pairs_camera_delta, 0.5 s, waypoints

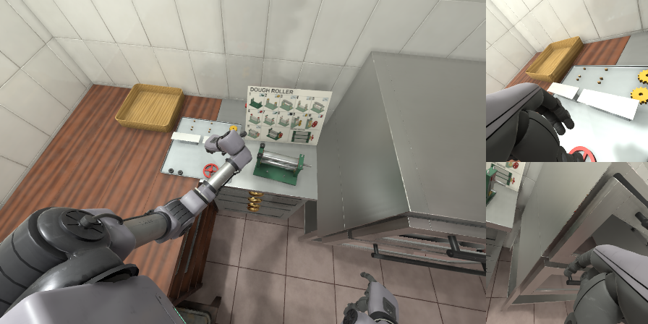R 369 411 600, 0 46 89, 68 -65 33, 62, tips 15 -6 124, 25 99 125, 5 44 74, -11 40 66, -27 37 59. L -112 -54 888, 0 45 89, 77 57 -29, 33, tips 15 -23 124, 23 -70 125, 5 -71 125, -11 -40 66, -27 -38 59. Base. Head 43 63. Camera 939, 0 -45 -89

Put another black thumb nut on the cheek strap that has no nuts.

R: position x=-1 y=+0 z=+0 rotation rx=+0.1 ry=+0.0 rz=+0.0 grip=+1 thumb thumb_x=+0 thumb_y=+0 thumb_z=+0 index index_x=+0 index_y=+0 index_z=+0 middle middle_x=+0 middle_y=+0 middle_z=+0 ring ring_x=+0 ring_y=+0 ring_z=+0 little little_x=+0 little_y=+1 little_z=+0 | L: position x=-1 y=+0 z=+0 rotation rx=+0.0 ry=-0.1 rz=+0.0 thumb thumb_x=+0 thumb_y=+0 thumb_z=+0 index index_x=+0 index_y=-1 index_z=+0 middle middle_x=+0 middle_y=+0 middle_z=+0 ring ring_x=+0 ring_y=+0 ring_z=-1 little little_x=+0 little_y=+0 little_z=-1 | base forward=-31 left=+40 turn_left=+14.9
